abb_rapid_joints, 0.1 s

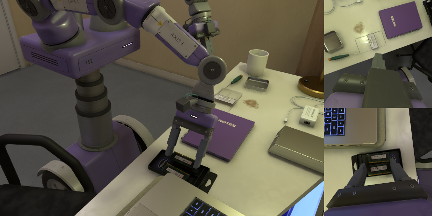R joints -4 80 -15 43 -40 65 -75, 622 -266 41, -1 -50 -86, -100 -8 6, 67. L joints -5 33 -6 120 -30 1 -4, 499 124 144, 44 -24 -86, -48 -88 0, 0. Torso joints 199. Camera 853 -722 512, -46 71 -54, 83 55 1
T_ROB_R: MoveAbsJ [-3.5,80.1,-14.6,42.6,-40.1,65.5,-74.9], vmax, fine, tool0;
T_ROB_R: g_MoveTo 66.8;
T_ROB_L: MoveAbsJ [-4.7,33.0,-6.4,120.3,-30.0,0.7,-3.6], vmax, fine, tool0;
T_ROB_L: g_MoveTo 0.0;
Set_torso [198.7];

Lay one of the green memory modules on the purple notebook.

T_ROB_R: MoveAbsJ [-5.5,78.1,-14.5,45.9,-40.5,64.5,-74.6], vmax, fine, tool0;
T_ROB_R: g_MoveTo 64.1;
T_ROB_L: MoveAbsJ [-4.5,33.0,-6.4,120.4,-30.0,0.6,-3.6], vmax, fine, tool0;
T_ROB_L: g_MoveTo 0.3;
